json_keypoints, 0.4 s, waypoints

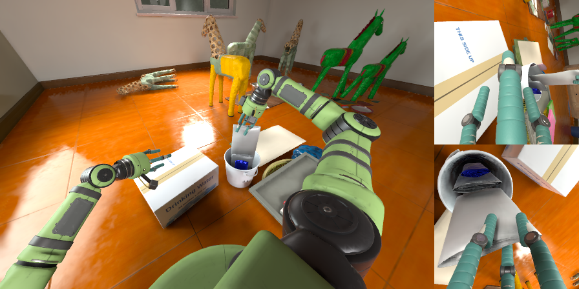R 433 -511 340, 26 16 -95, 39 88 26, 30. L 586 -192 275, 27 -86 -44, 13 -42 90, 57. Head -43 39. Camera 112 -59 702, 56 -53 -64, -68 -73 0
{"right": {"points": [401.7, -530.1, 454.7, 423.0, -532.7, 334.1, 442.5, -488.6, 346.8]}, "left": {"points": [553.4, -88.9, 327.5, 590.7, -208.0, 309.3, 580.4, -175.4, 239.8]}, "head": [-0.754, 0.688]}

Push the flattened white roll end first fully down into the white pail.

{"right": {"points": [385.4, -509.1, 446.1, 407.0, -510.4, 325.6, 425.7, -468.0, 338.0]}, "left": {"points": [553.4, -88.1, 326.8, 590.5, -207.3, 308.8, 580.5, -174.8, 239.3]}, "head": [-0.754, 0.702]}
